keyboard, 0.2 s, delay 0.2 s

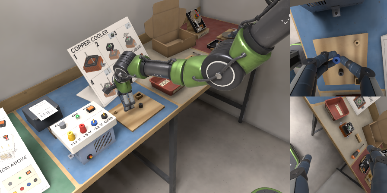R 364 486 888, -44 81 39, -21 -51 83, 126, tips 0 -75 146, 12 74 147, -12 74 147. L -122 636 734, 3 100 -4, -53 5 84, 6, tips 0 10 145, 12 -13 146, -12 -13 146. Base. Camera 703, -4 63 78, 100 7 0

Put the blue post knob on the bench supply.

L> a19 r26 s27 q4 x6
